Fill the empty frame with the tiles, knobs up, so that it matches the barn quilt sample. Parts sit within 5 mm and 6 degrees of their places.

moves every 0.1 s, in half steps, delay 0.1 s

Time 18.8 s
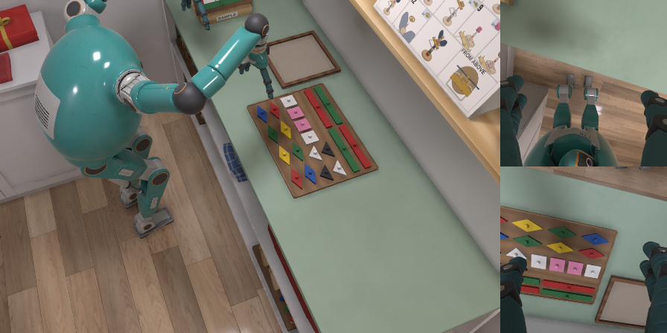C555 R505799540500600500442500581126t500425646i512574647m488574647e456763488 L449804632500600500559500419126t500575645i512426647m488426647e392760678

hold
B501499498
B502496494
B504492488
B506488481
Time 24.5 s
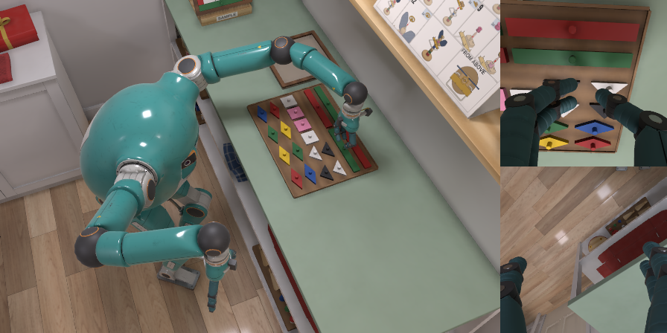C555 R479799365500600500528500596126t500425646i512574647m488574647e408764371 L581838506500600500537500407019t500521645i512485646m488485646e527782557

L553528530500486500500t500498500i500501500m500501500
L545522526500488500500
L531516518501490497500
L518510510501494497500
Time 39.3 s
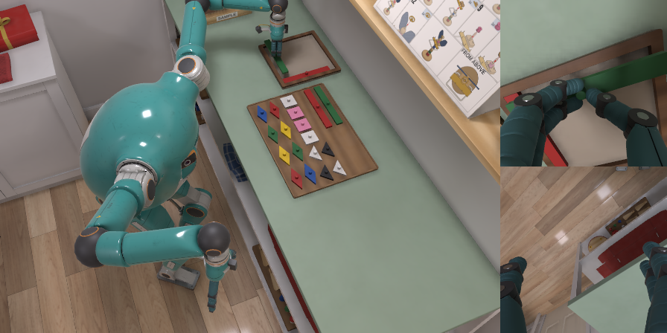C555 R479799365500600500528500596126t500425646i512574647m488574647e408763371 L525846626500600500504500600002t500511645i512492647m488492646e451789631

L502500499
hold
hold
L501500502
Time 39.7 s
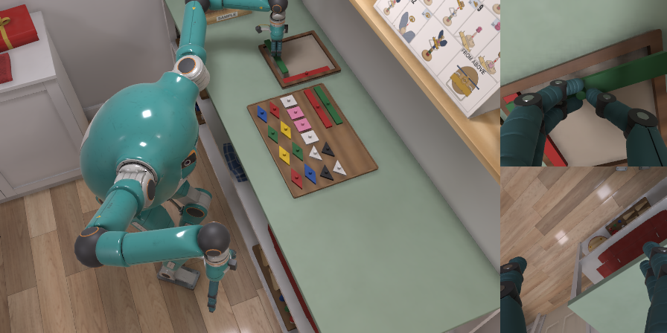C555 R479799365500600500528500596126t500425646i512574647m488574647e408763371 L525846626500600500504500600002t500511645i512492647m488492646e451789631

hold
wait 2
L498508497
L497516495500498500500
L498524497
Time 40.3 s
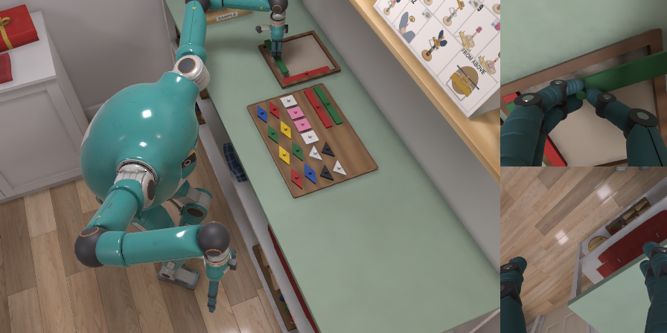C555 R479799365500600500528500596126t500425646i512574647m488574647e408763371 L525847626500600500504500600002t500511645i512492647m488492646e451788631

L499528498
L499524498
L500518500
L500512500e498508501
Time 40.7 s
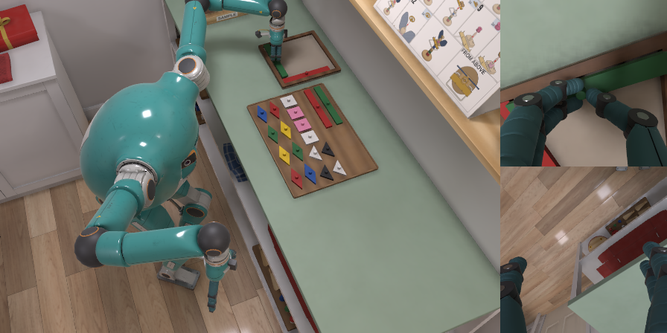C555 R479799365500600500528500596126t500425646i512574647m488574647e408763371 L524852625499600500503500600002t500511645i512492647m488492646e451788631

L502508499
L501506497
L498504497
Lt500499500i500500499m500499500
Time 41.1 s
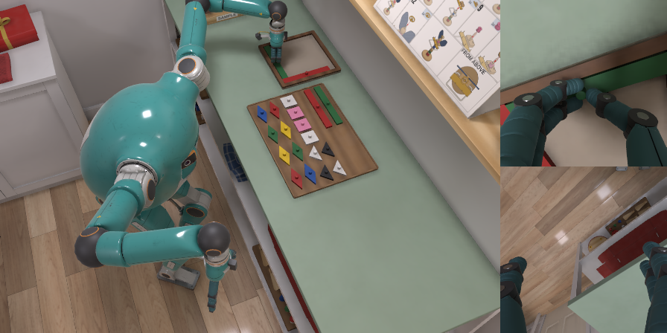C555 R479799365500600500528500596126t500425646i512574647m488574647e408764371 L525854625500600500503500600002t500511645i512492647m488492646e451789631

L499498498t500503500i500496500m500496500
L500498500t500505500i500493500m500493500
Lt500505500
hold
